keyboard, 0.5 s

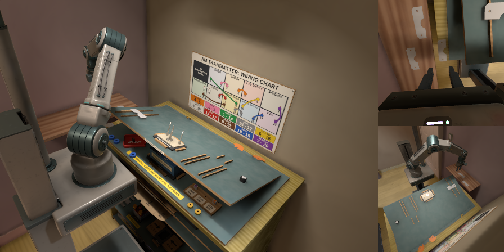R -463 653 1258, 0 100 0, 70 0 -71, 37. Base. Camera 1700, 4 56 83, 100 -7 0

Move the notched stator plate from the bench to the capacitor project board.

> f92 w2
